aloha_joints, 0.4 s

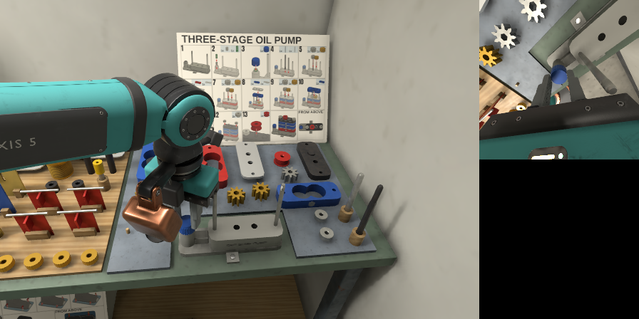R joints 2 -10 114 0 76 153, 545 -15 71, 0 0 -100, 42 -91 1, 29. Camera 337 -333 512, 57 53 -63, 71 -70 5
[0.030, -0.179, 1.994, -0.004, 1.321, 2.674, 0.26]

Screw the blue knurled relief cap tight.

[0.033, -0.178, 1.994, 0.001, 1.322, 2.558, 0.40]
